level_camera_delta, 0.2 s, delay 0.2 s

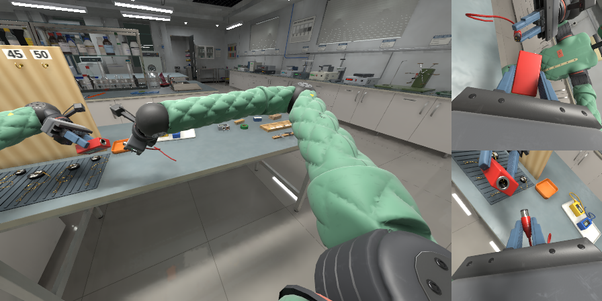R -327 257 467, -69 59 43, 14 -48 87, 18. L -445 245 441, 87 38 -31, -4 -58 -81, 45. Camera 419, 0 51 86, 100 -1 0

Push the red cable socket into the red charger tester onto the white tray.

R484489495541495489482 L491487501438491506490
